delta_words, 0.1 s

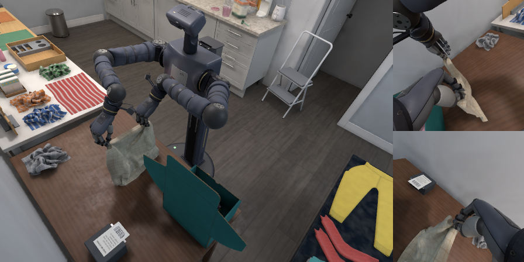R -298 783 662, 4 100 -4, -60 -1 -80, 0, tips 14 44 124, 21 53 126, 6 51 125, -12 47 122, -28 49 110. L -167 784 812, -3 100 4, 72 0 69, 0, tips 16 -41 124, 22 -53 126, 8 -51 125, -13 -47 122, -27 -49 109. Base. Camera 1057, 8 71 70, 99 -11 0

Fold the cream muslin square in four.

R left 16 down 27 away 16 tipaway 0t507539475i498475487m499488493r500500500l500501500 L left 17 down 26 away 15 tipaway 0t505460476i496525487m497512494r500500500l500499500
